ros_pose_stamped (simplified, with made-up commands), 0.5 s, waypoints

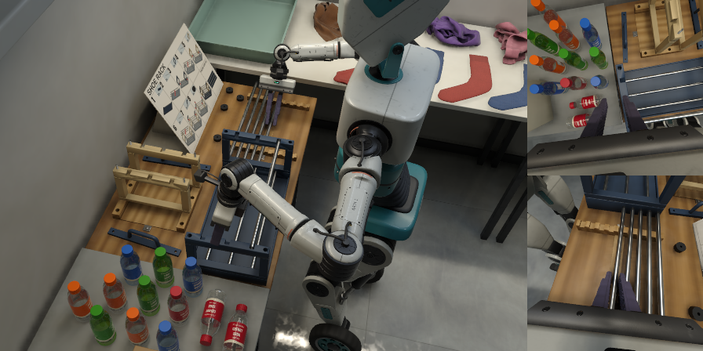R 450 -240 750, -8 51 -85, 99 15 0, 18. L 350 451 970, 20 3 -98, 15 -99 0, 37. Base. Camera -28 1222 2174, 21 -63 -75, -93 -37 4
right_pose: {position: {x: 0.4496, y: -0.2399, z: 0.7499}, orientation: {x: -0.626, y: -0.731, z: -0.175, w: 0.206}}
right_gripper: {position: 0.0178}
left_pose: {position: {x: 0.3497, y: 0.4508, z: 0.9698}, orientation: {x: -0.992, y: -0.075, z: -0.099, w: 0.008}}
left_gripper: {position: 0.0367}
base: {forward: 0.0000, left: 0.0000, turn_left: 0.000}

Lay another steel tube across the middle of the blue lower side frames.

right_pose: {position: {x: 0.4495, y: -0.2402, z: 0.7475}, orientation: {x: -0.627, y: -0.731, z: -0.175, w: 0.205}}
right_gripper: {position: 0.0000}
left_pose: {position: {x: 0.3496, y: 0.4508, z: 0.9698}, orientation: {x: -0.992, y: -0.074, z: -0.099, w: 0.008}}
